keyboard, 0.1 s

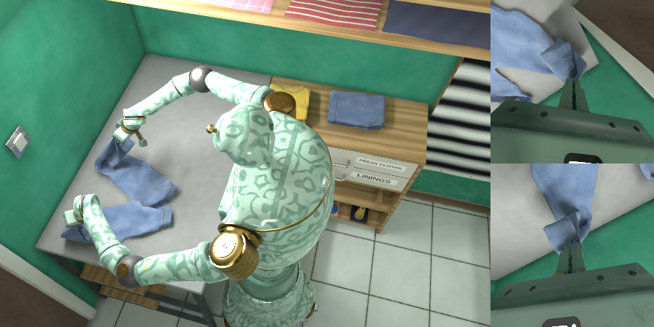R -530 1309 958, -49 86 13, -49 -15 -86, 3. L -626 1313 599, -48 87 14, -81 -37 -44, 3. Base. Camera 1501, -2 84 54, 100 2 0

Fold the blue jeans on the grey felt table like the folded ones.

R> f2 x3 L> f2 x3
